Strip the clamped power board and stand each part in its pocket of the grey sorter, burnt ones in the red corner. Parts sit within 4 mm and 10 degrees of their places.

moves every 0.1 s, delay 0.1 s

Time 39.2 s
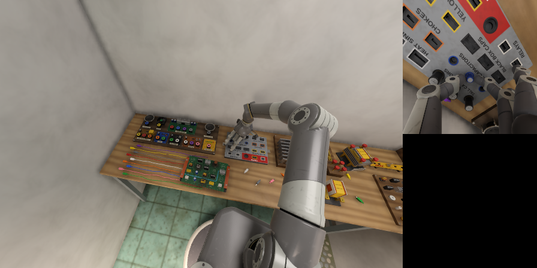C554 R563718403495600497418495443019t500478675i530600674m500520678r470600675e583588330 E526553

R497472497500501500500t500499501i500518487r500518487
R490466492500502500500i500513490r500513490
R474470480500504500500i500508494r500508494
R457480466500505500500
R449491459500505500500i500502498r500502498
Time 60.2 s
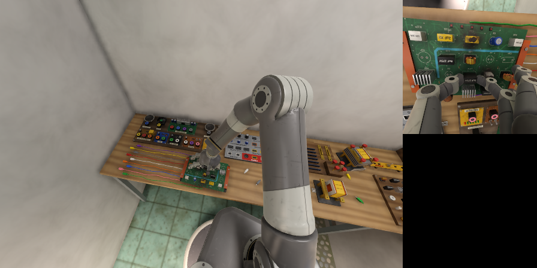C554 R507714351488599503403488522024t500476675i530598675m500523678r470602674e544556320 E526553

R504474502
R511470506r500498501
R524473512
R541484521
R552494528499499500500
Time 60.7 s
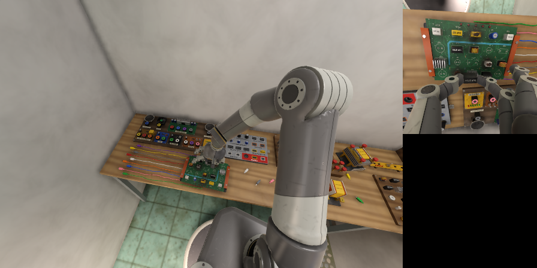C554 R514700355488599504403488522024t500476675i530595676m500523678r470599675e553548313 E526553

R555499530
R556500529500499500500
R555500529
R555500530500499500500
R556500530
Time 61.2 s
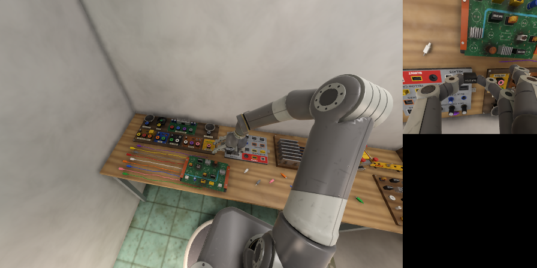C554 R544699372488599503403488520024t500476675i530595677m500523678r470598675e575553313 E526553

R555503528500499500500
R553506527
R545514524501499500500
R533525518
R519530510500499499500
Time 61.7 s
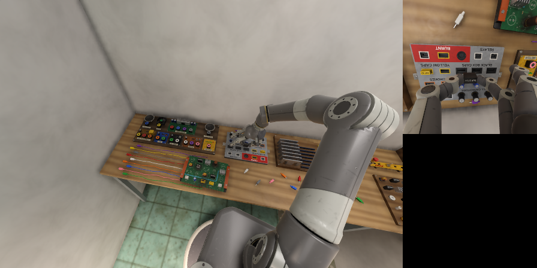C554 R571704386487599502402487518024t500476675i530595677m500523678r470598675e591565315 E526553

R506527504
R499520501
R499514499
R500508499
hold
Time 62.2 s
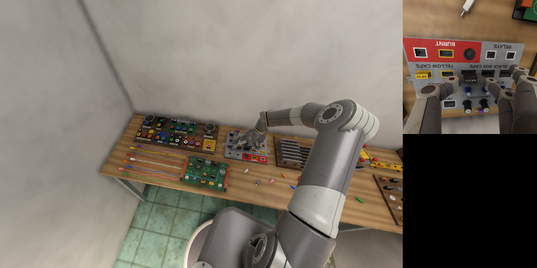C554 R575716388488599502402488517024t500476675i530595677m500523678r470598675e593575320 E526553

R499500500
hold
R500500500
R500501500501500500500
R500502500
R500503500
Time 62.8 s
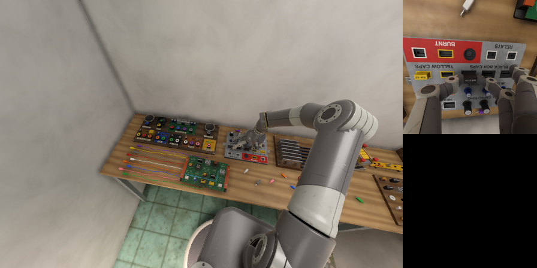C554 R574716388488599502402488517024t500476675i530595677m500523678r470598675e593576320 E526553

R501505500
R500504500
hold
hold
hold
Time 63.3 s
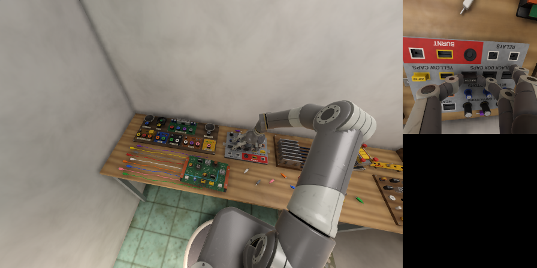C554 R575718388488599503402488517024t500476675i530595677m500523678r470598675e594577320 E526553

Rt500514495m500477491
Rt500501500m500499500
Rt500498500m500501500
Rt500497500m500502500
Rt500496500m500503500
hold
